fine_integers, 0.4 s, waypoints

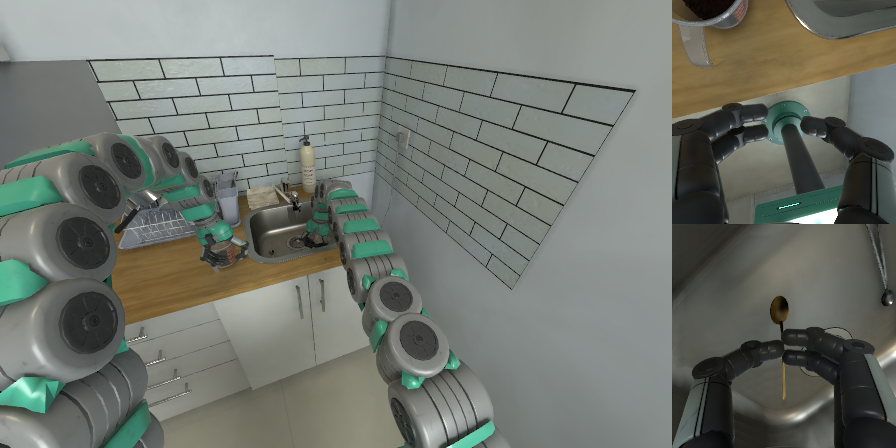R 870 -116 58, 12 21 -97, 41 88 24, 0, tips 0 -8 129, 12 6 130, -12 5 130. L 644 155 251, -1 -17 -99, -12 -98 17, 30, tips 0 25 130, 12 -23 131, -12 -23 131. Camera 35 -20 797, 78 -19 -60, -23 -97 0
87048,-11569,5755,6549,29772,3545,0,0,-833,12852,1152,578,13026,-1151,541,13017,64380,15450,25051,29634,-1745,34,3020,0,2459,12967,1152,-2270,13079,-1152,-2271,13079

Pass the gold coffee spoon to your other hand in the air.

82570,-6759,13497,3951,30232,7402,59,0,-594,12736,1151,285,12921,-1152,242,12917,70945,10899,26511,26878,-901,203,2977,0,2436,12996,1151,-2246,13070,-1152,-2246,13070
